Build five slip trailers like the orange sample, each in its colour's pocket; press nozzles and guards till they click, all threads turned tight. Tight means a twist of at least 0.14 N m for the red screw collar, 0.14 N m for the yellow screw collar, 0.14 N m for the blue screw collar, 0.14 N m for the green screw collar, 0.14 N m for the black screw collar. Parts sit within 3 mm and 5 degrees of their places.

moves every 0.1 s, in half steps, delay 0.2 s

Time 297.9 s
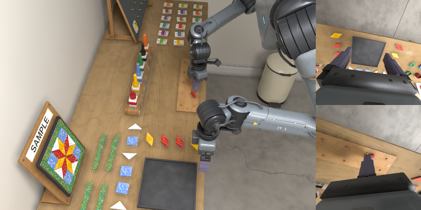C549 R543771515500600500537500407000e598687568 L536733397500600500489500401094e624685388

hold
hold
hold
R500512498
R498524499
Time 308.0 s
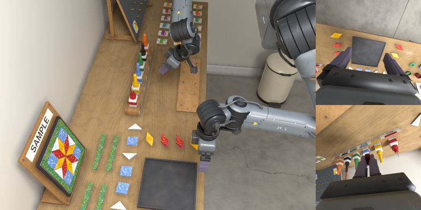C549 R503742515452585523457500410012e524640561 L536733397500600500489500401094e624685388

R477468497465548455500
R477468497466542463500
R483474496474530475500
R489484496484516485500
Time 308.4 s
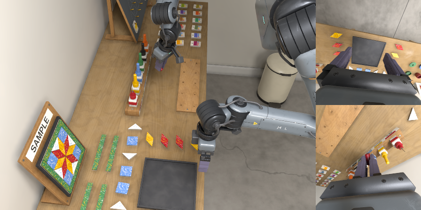C549 R499737515486598513431499427012e526635569 L536733397500600500489500401094e624685389

R494494499492506494500
hold
R500500500
hold
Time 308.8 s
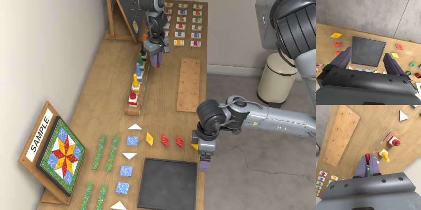C549 R497733514500600500421500439012e528633573 L536733397500600500489500401094e624685388

hold
Re509522504
Re518542506
Re519544504
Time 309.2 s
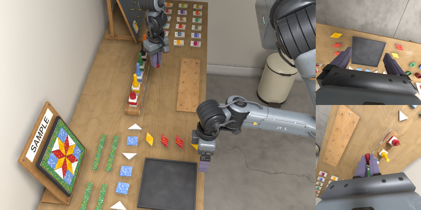C549 R496733514500600500421500439012e528633573 L536733397500600500489500401094e624685388

Re521544501
Re520546499
Re519546495
Re517538494
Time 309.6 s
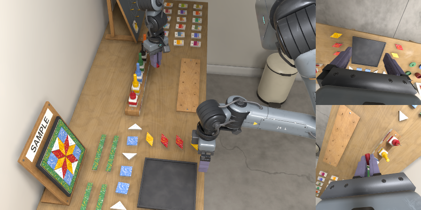C549 R496733514500600500421500439012e532642574 L536733397500600500489500401094e624685388

R500500500
hold
hold
R500500500500508500500
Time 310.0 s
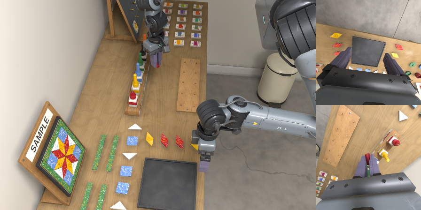C549 R497733514500600500421500439012e536650573 L536733397500600500489500401094e624685388

R500500498500548500500e486474503
R500500498500590500500e472444505
R498498500500606500500e469434501
R500500502498608499500e475442498
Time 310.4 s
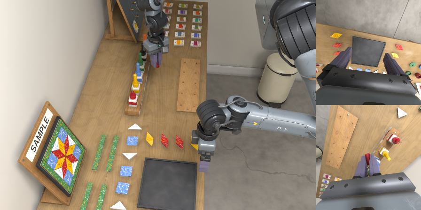C549 R497733514500600500412500452012e535647574 L536733397500600500489500401094e624685388

R502500501498610500500e487468499
R500498500500610500500e498496499
R500500500500610500500e498496499
R500500500500610500500
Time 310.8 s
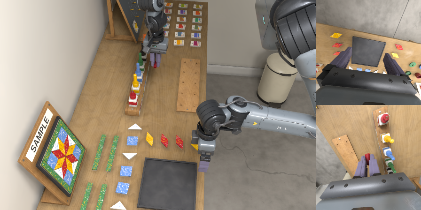C549 R497733515500600500405500533012e530636574 L536733397500600500489500401094e624685388

R500500500500610500500e500500500
R500502500500610500500
R498498500500610500500e500500500
R500500502500610500500e495492497
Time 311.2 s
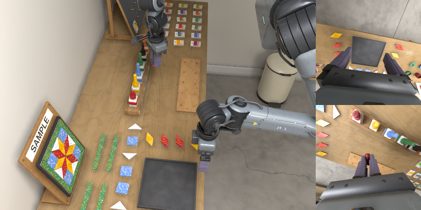C549 R497733515500600500462500593012e530636573 L536733397500600500489500401094e624685388

R500500500500610500500
R500500498500610500500e498498499
R502500500500610500500
R500496500500606500500e500498500
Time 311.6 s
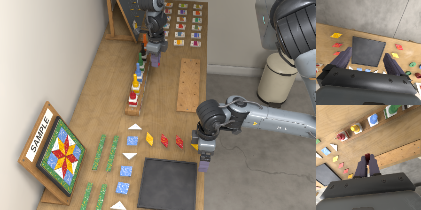C549 R496733515500600500544500590012e530637573 L536733397500600500489500401094e624685388

R500492502500580500500e496486499
R498484499496556499500e499488504
R495482489479560497500e527502535
R488480476456572496500e557522558
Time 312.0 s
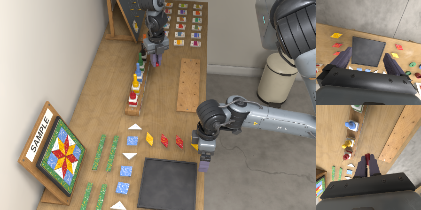C549 R497732515500600500594500535012e529635573 L536733397500600500489500401094e624685388

R467484457434572501500e585542570
R444486439421566513500e596552565
R430486432416560526500e598558550
R425484436418556536500
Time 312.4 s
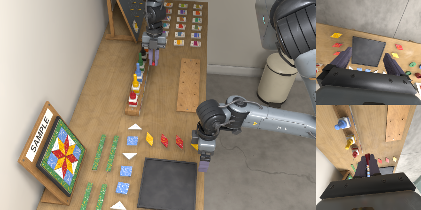C549 R493728509495595471599500485012e540639584 L536733397500600500489500401094e624685388

R431488451428554542500
R440498465439556545500
R459520483452560547500
R476546502465566543500
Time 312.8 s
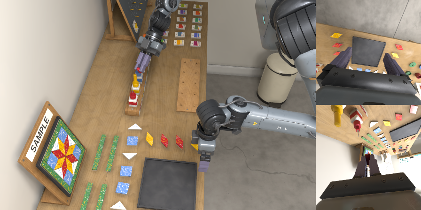C549 R477725495455559433583499444012e559654590 L536733397500600500489500401094e624685388

R490568511482562529500
R496576511495552512500e531582408
R498560509501536504500e514552431
R499538504502520501500
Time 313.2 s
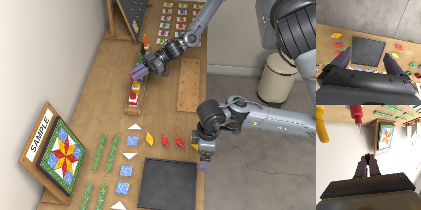C549 R471734494416523452550499413012e572678575 L536733397500600500489500401094e624685388

R500520502
R500506500500502500500
R500500500
hold
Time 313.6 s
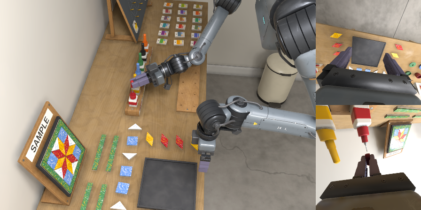C549 R470743495408522467533500406012e574685565 L536733397500600500489500401094e624685388

hold
R500504498
R500510498
R501518498
R502524500
